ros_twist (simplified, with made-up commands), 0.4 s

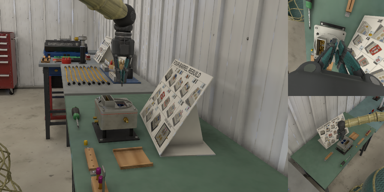R 686 152 204, -1 -1 -100, 89 45 -1, 8. Base. Camera 1010 -857 413, -21 94 -26, 97 24 6

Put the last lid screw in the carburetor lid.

twist: {linear: {x: -0.018, y: 0.117, z: -0.101}, angular: {x: -0.01, y: 0.00, z: 0.60}}
gripper: {position: 0.000}
cmd_vel: {linear: {x: 0.000, y: 0.000}, angular: {z: 0.000}}
